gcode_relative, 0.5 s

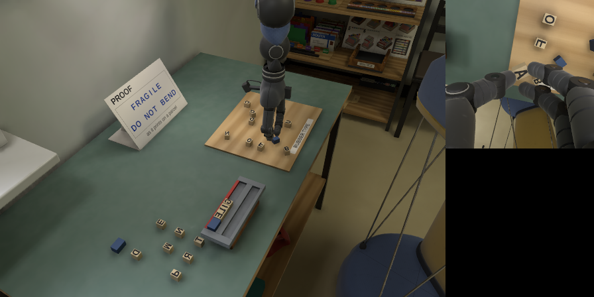R 554 -217 119, 0 6 -100, -47 -88 -5, 9, tips 0 -17 175, 15 20 178, -15 9 175. Camera 782 596 797, -7 -75 -66, -99 14 -4

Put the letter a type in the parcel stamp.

G91 G1 X84.9 Y109.3 Z0.1 A2.5 B0.2 C35.1 S0.0
M100 (index) 0.0 -1.4 -0.7
